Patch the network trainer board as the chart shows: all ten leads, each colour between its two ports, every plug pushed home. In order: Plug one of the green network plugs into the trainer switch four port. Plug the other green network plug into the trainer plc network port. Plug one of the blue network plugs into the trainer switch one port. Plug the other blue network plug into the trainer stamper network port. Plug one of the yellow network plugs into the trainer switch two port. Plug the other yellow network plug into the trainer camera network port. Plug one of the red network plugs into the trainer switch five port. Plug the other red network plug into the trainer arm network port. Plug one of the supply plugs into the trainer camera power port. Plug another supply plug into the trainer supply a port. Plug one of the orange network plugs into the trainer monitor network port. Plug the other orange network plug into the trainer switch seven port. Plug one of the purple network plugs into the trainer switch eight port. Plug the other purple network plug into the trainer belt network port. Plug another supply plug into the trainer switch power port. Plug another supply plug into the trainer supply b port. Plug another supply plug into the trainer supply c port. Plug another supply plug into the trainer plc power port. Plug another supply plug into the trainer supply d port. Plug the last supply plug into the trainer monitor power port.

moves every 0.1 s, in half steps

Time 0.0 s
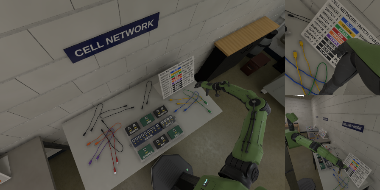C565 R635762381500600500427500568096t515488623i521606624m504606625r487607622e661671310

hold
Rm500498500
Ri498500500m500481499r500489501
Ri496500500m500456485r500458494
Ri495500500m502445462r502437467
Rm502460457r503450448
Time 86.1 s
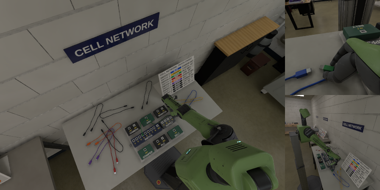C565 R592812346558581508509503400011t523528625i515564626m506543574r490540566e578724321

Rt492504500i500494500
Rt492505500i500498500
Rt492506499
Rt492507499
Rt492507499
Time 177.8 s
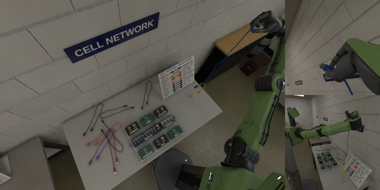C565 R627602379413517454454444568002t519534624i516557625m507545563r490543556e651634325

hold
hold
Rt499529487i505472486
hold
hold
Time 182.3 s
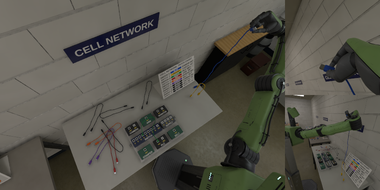C565 R627602379413517454454444568002t516534624i516558625m507545563r490543556e651634325

hold
hold
hold
hold
hold
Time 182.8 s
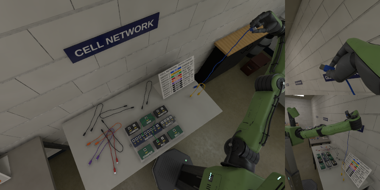C565 R627602379413517454454444568002t517534624i516558625m507545563r490543556e651634325

hold
hold
hold
hold
hold
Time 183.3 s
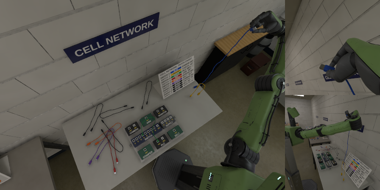C565 R627602379413517454454444568002t517534624i516558625m507545563r490543556e651634325

hold
hold
hold
hold
hold
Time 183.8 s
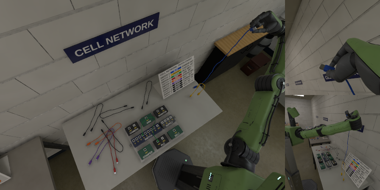C565 R627602379413517454454444568002t517534624i516558625m507545563r490543556e651634325

hold
hold
hold
hold
hold
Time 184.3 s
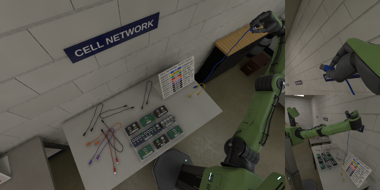C565 R627602379413517454454444568002t517534624i516558625m507545563r490543556e651634325

R502388497516524513500
R504280491527550528500
R505350482
R501558491493486493500
R494674513477462480500
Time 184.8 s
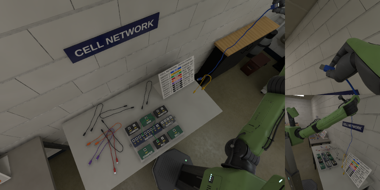C565 R627581376406513469468434568002t517534624i516558625m507545563r490543556e654627320

R498548525493492496500
R502358508518534519500
R504366476519528515500
R498548463494486491500
R484664473478462479500
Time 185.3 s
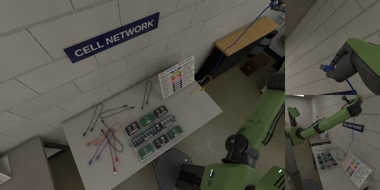C565 R629582381406513469469435569002t517534624i516558625m507545563r490543556e654626319

R480542487495492497500
R487358494518534519500
R506380494516528515500
R516566498493486493500
R508674510478462478500
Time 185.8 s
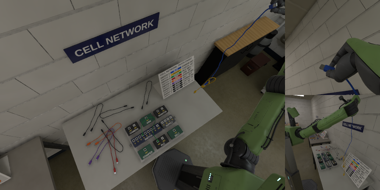C565 R627582377406513469469434569002t517534624i516558625m507545563r490543556e654627320

R497542515493492496500t502526489i505474487
R492352502518534519500t503529487i506471485
R495364475519528515500
R499550468494486491500
R492684483478458476500t502529487
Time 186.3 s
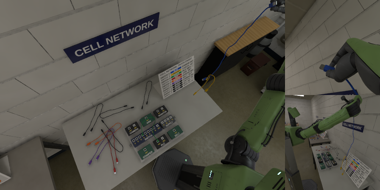C565 R628582380406513469468435569002t517534624i516558625m507545563r490543556e654626320

R486652500480468482500
R492568516
hold
Rt502526489i505474487
R502492482503500499500t501518494i504482493m500500499r500501499
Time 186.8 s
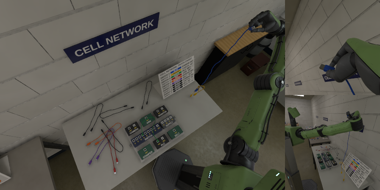C565 R627602381412516455454444569002t517534624i516558625m507545563r490543556e651634325

Rt500513496i502486495
hold
hold
Rt502514495i502487495
hold
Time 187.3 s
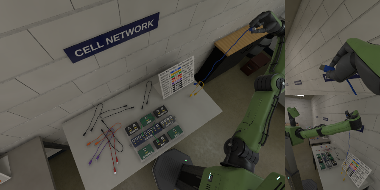C565 R626602380412517455454443568003t516533624i516558625m507545562r490544555e651634325

hold
hold
hold
hold
hold
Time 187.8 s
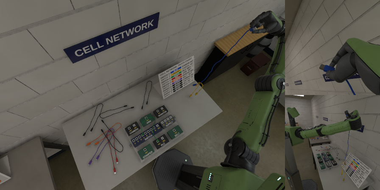C565 R626601379412517455454443568003t516533624i516558625m507545562r490544555e651634325

hold
hold
hold
hold
hold
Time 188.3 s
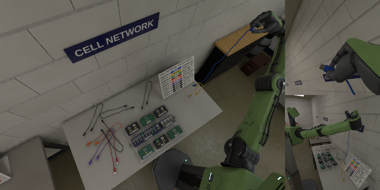C565 R627601379412517455454443568003t517533624i516558625m507545562r490544555e651634325

hold
hold
hold
hold
hold
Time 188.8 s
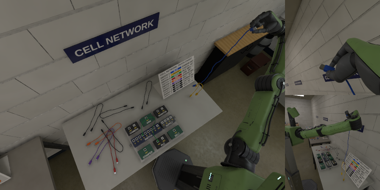C565 R627602379412517455454443568003t517533624i516558625m507545562r490544555e651634325

hold
hold
hold
hold
hold
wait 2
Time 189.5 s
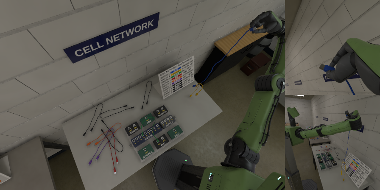C565 R627602379412517455454443568003t517533624i516558625m507545562r490544555e651634325

hold
hold
hold
hold
hold
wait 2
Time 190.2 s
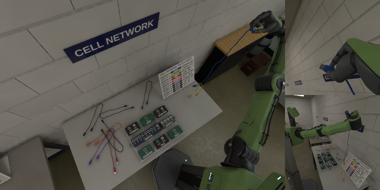C565 R627602379412517455454443568003t517533624i516558625m507545562r490544555e651634325

hold
hold
hold
hold
hold
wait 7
